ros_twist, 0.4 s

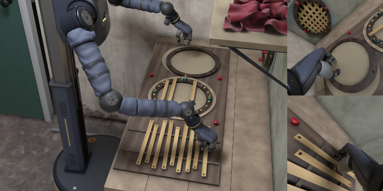R 623 -331 28, -1 -14 -99, 100 -5 0, 5, tips 15 32 124, 16 60 126, 6 44 70, -9 40 62, -21 40 56. L 468 362 124, 0 0 -100, -100 6 0, 12, tips 15 -28 124, 15 -66 126, 6 -44 74, -10 -40 66, -21 -39 60. Base. Camera 541 -1525 1285, -12 76 -63, 99 15 -1

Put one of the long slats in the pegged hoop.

right_twist: {linear: {x: -0.002, y: 0.001, z: 0.067}, angular: {x: 0.00, y: 0.00, z: 0.00}}
right_gripper: {position: 0.000}
right_thumb: {thumb_x: 0.000, thumb_y: 0.000, thumb_z: 0.000}
right_index: {index_x: 0.000, index_y: 0.000, index_z: 0.000}
right_middle: {middle_x: 0.000, middle_y: 0.000, middle_z: -0.006}
right_ring: {ring_x: 0.000, ring_y: 0.000, ring_z: -0.004}
right_little: {little_x: -0.001, little_y: -0.001, little_z: -0.004}
left_twist: {linear: {x: 0.000, y: 0.000, z: 0.000}, angular: {x: 0.00, y: 0.00, z: 0.00}}
left_gripper: {position: 0.012}
left_thumb: {thumb_x: 0.000, thumb_y: 0.000, thumb_z: 0.000}
left_index: {index_x: 0.000, index_y: 0.000, index_z: 0.000}
left_middle: {middle_x: 0.000, middle_y: 0.000, middle_z: 0.000}
left_ring: {ring_x: 0.000, ring_y: 0.000, ring_z: 0.000}
left_little: {little_x: 0.000, little_y: 0.000, little_z: 0.000}
cmd_vel: {linear: {x: 0.000, y: 0.000}, angular: {z: 0.000}}
